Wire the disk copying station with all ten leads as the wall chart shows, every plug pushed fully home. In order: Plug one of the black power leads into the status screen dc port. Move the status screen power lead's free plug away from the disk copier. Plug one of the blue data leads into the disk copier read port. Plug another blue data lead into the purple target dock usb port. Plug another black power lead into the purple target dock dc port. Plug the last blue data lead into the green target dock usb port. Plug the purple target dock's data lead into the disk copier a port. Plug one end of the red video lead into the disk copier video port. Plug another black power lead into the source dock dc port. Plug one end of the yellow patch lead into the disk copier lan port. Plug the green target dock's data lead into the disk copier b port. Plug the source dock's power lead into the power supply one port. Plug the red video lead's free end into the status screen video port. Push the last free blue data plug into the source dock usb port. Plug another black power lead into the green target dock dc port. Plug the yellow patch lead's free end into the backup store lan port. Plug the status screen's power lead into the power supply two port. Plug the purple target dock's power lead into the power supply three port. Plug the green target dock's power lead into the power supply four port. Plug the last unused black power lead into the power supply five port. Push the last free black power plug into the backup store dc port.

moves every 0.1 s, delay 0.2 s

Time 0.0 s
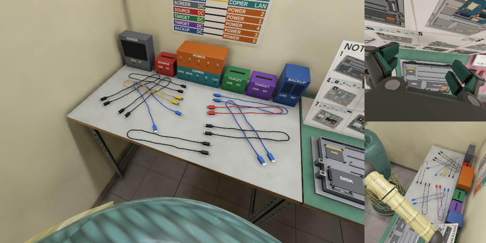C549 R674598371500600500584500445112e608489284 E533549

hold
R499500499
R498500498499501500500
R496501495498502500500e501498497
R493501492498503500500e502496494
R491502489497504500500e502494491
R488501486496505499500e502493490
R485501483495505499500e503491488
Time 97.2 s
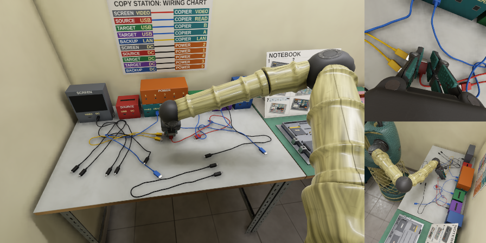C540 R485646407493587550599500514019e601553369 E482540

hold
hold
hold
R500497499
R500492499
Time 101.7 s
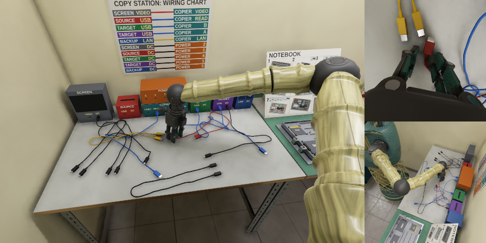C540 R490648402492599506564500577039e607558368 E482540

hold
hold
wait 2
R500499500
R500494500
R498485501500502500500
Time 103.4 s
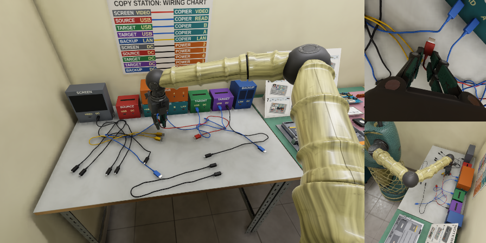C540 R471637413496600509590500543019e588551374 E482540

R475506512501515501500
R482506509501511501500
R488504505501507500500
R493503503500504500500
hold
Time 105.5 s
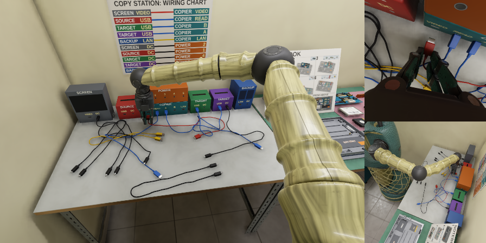C540 R456641426499600510599500514019e566554379 E482540

R498500508
R499500507501500500500
R499500506
hold
hold
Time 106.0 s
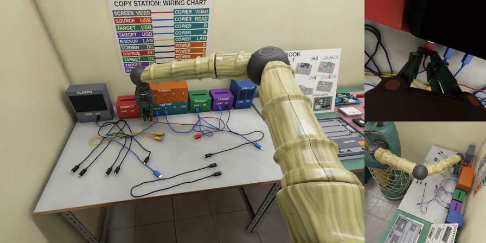C540 R455641431499599510599500514019e563554380 E482540

R500500505
R499500506
R499500508
R499500508502501501500
R499500508
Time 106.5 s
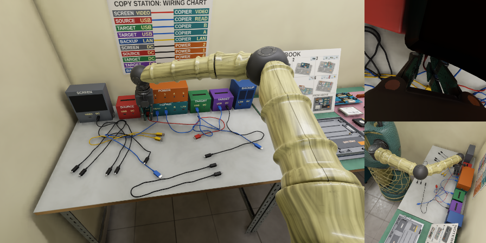C540 R455641432499599510599500514019e563554380 E482540

hold
R499501509
R499501509503500500500
hold
hold
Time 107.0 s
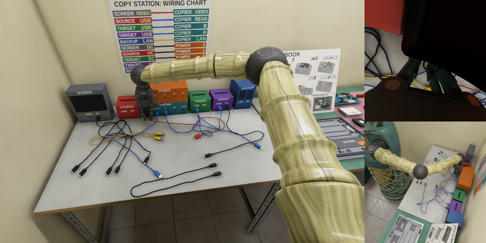C540 R455641433499600510599500514018e562555380 E482540

R499500506502500501500
R500500504
R500500502501500500500
R500500500500500500513e502502500
R500500500e503503500
hold
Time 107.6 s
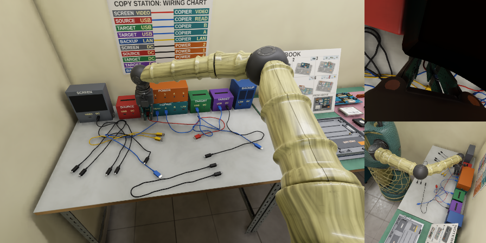C540 R455641432499600510599500514018e563554380 E482540

hold
R500498499
R500494498
R501489495
R501480490
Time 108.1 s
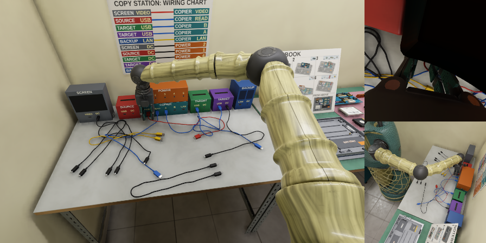C540 R455641432499600510599500514032e563555379 E482540

R501472486500499500500e509486496
R501470481500495500500e510487496
R500474478499491500520e510488496
R497482478499485500500e507491497
R494491479499480499500e504497499
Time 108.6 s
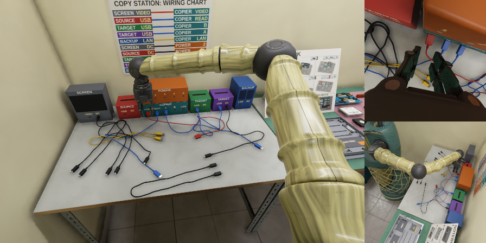C540 R456630426498599510599500517032e567549378 E482540

R493497478500474499500e503501500
R491499475500469500500e504503500
R490500469499464500500e502506501
R488500466499459499500e501505501
R487500464499456499500e500504501
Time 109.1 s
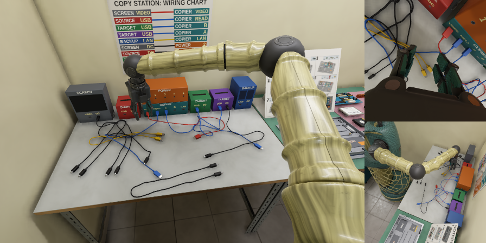C540 R453625414495599509583499555052e570547377 E482540

R487500463499455499500e498506502
R488500463499455499500e497506502
R487500463499454500500e494506502
R487500463499454499500e491508503
R488500462500454499500e489507503
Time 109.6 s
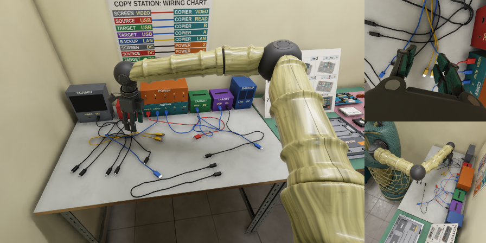C540 R446625395492600502518499598052e569550378 E482540

R488500462500455499500e487506503
R488500463499455500500e485504502
R488500465499457499500e484503502
R489500468500461499500e483504502
R490499472500466500500e485505502
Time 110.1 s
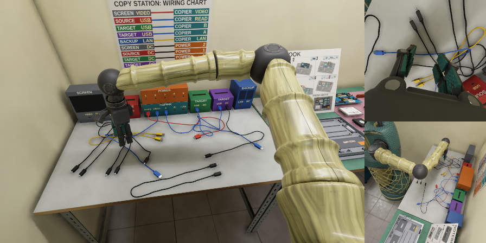C540 R440625375494600496438500578052e563552379 E482540

R493500477500471500500e489505502
R494500481500476500500e489503501
R495500485500481500500e490500500
R496500490500488500500e493500500
R498499494500493500500e496500500
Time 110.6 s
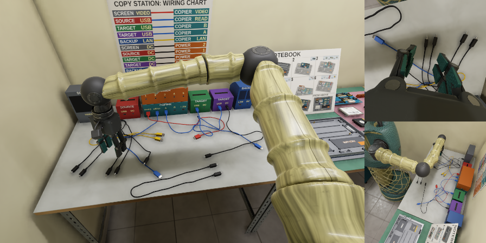C540 R435625361498600494404500529052e555554380 E482540

Re498501500
hold
hold
hold
hold
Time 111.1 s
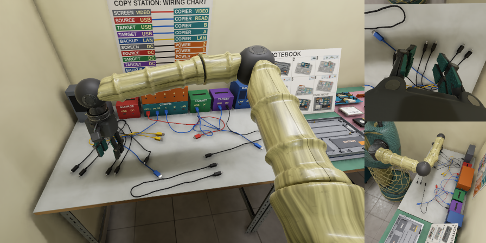C540 R434624358499600494401500517052e553554380 E482540

R499501499
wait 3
R500505501500500500466
R501513502
R502524504e502515503
R502533505500501500500e500519503
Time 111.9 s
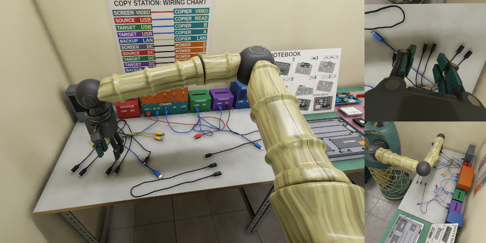C540 R434625358499600494401500517052e553554380 E482540

R502537505e501521503
R502534504e499519502
R501527502e501514502
R501521500
R500513500500500500500
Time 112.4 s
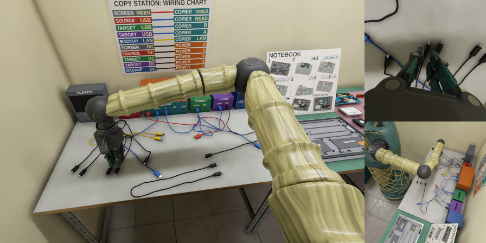C540 R435642360499600493402500518018e553564381 E482540

R500508500
R500504500
hold
hold
R500502500500500500491
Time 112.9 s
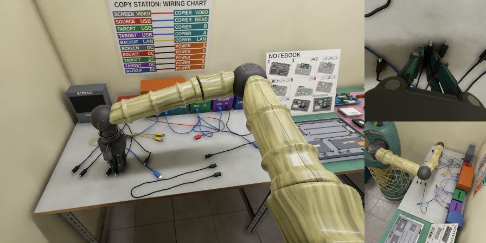C540 R435649361499600493402500518018e553568382 E482540

hold
hold
hold
R500498500
R500492500
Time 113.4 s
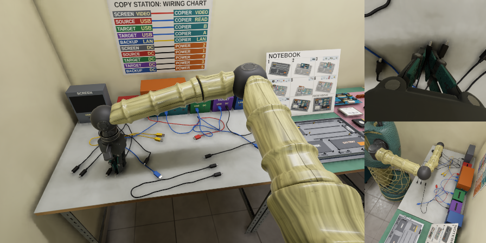C540 R435649361498600493402500518011e553568382 E482540

R500482500500502500500e502493499
R500473502500504500500e503488498
R500472506500509500500e504486498
R500478510500514500500e504487498
R500487514500520500500e505492499
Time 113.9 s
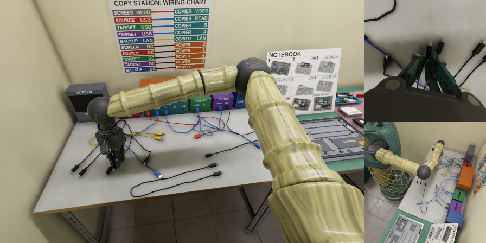C540 R435640361498600494402500522011e554563381 E482540

R500495518500525500500e506498500
R500499523500531500500e506499500
R500501527500537500500e504496499
R501500530500542500500e505496499
R501500532500545500500e504495499
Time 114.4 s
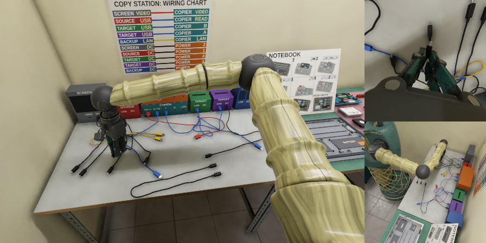C540 R435636371496600495423500563011e557560381 E482540

R500500533500546500500e503494499
R500499533501547500500e501494499
R500499534501547500500e501494499
R500500534501547501500e499494499
R501500534501547500500e497494499
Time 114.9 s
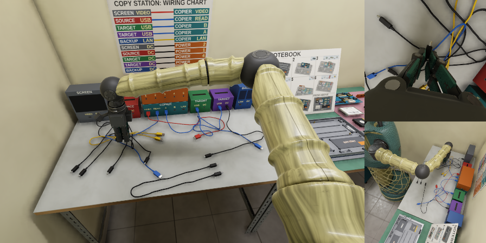C540 R436636388493600499496501600011e558557380 E482540

R501500533500547500500e492496500
R500499532500545500500e491496500
R501500531501543500500e492494499
R501502528501539500500e492496499
R500505524501534500500e491500500
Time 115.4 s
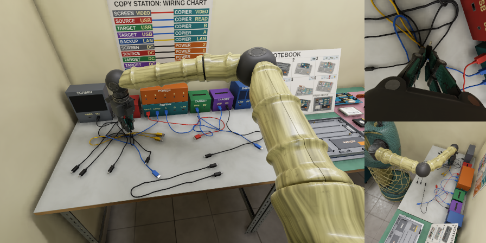C540 R436636406495600504573501569011e555555380 E482540

R500508519501528500500e491503501
R501511516501522500500e493504501
R501510511501516500500e494505501
R500508507500510500500e496503500
R499505503500505500500e497502500
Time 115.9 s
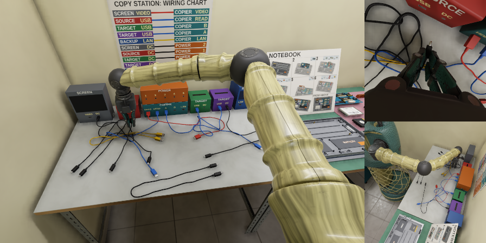C540 R437640418498600507598500521011e551556380 E482540

R500502501501502500500
R500500500
hold
hold
hold
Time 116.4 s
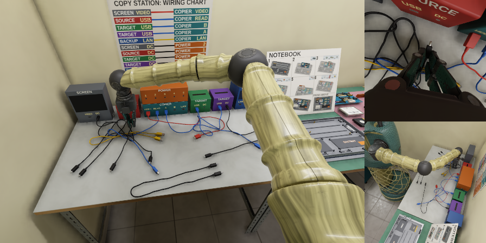C540 R437641419499600507599500514011e549556380 E482540

R500500503500500500494
R499500507500500500494
R497500514499500500494
R497500518
R497500517500501500500
R498500513e494505501
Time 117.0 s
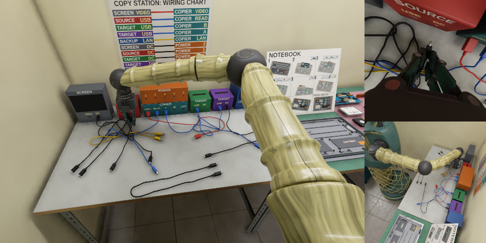C540 R436642422499600507599500514011e548557380 E482540

R498499510501500500500e496506501
R499500509e498503500
R499499507
R499500505501500500500
R499500504
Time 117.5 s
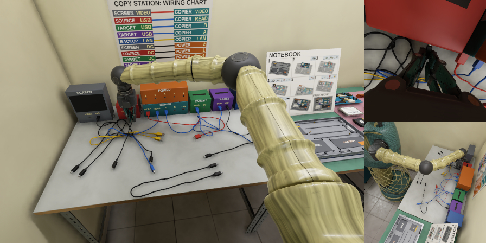C540 R435642429499600507599500513011e545559381 E482540

hold
hold
hold
R499500504
R499500505
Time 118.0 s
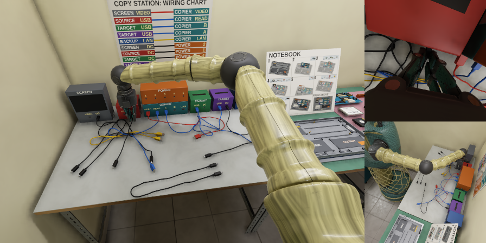C540 R435642430499600507599500513010e544559381 E482540

R499500507
R499500508
R499500508502500501500
R498501508
hold
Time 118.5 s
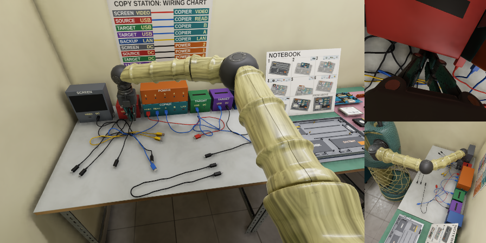C540 R435642431500600506599500513010e543559381 E482540

hold
R499501506502500501500
R499500504501500500500
R500500502
R500500500500500500513
hold
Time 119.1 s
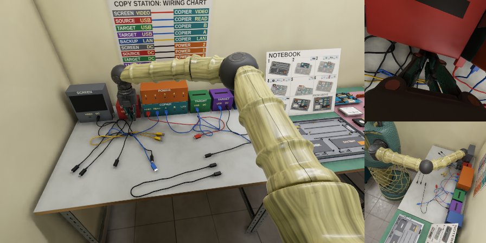C540 R435642431500600506599499513010e543559381 E482540

hold
hold
R500498498
R500494497
R500488496e503497500
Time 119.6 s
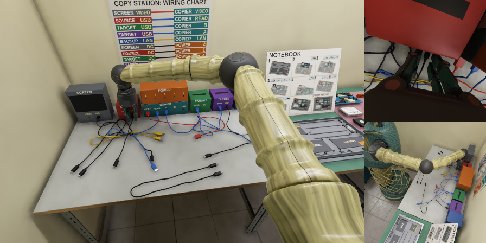C540 R435642431500600506599499513024e543558380 E482540

R501479492
R503473487500501500500
R504470484500504500500
R505472484500509500528e511484497
R506482487500514500500
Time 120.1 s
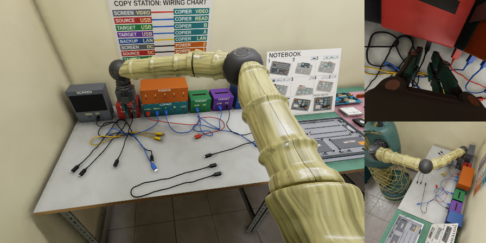C540 R436634427500600506599500513024e546554380 E482540

R509491491500519500500
R511497493500525500500e508491498
R512498493501530500500e508492498
R514499493501536500500e508491498
R517500492501540499500e509490497
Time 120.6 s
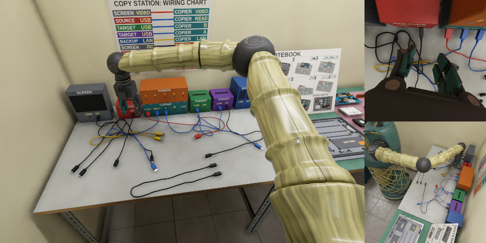C540 R440625421501600507599500483052e551547378 E482540

R521499490501543499500e513488496
R524499487500543499500e516489496
R526499486500541500500e520487495
R527499486500537499500e521489495
R526499487500532499500e520491495
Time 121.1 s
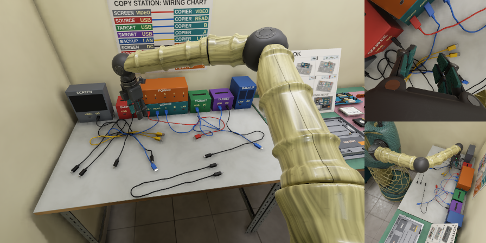C540 R450625416507600505562500421052e558541377 E482540

R523500488500527499500e520492495
R521500489500521499500e518494496
R518499490500516499500e516495496
R513499493500510500500
R509499496500506500500
